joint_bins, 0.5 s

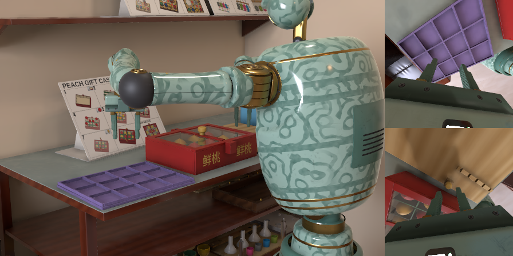R joints 113 44 -105 114 -116 95 -95, 474 -183 99, 1 0 -100, -71 -71 -1, 34. L joints 111 77 -91 114 134 -117 32, 444 389 157, 0 -1 -100, -70 -72 1, 54. Torso joints 226. Base. Camera -762 1310 523, 69 -69 -22, -70 -71 0

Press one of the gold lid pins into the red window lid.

109 125 122 124 115 111 137 78 128 128 128 128 128 128 128 126 128 128 128 128
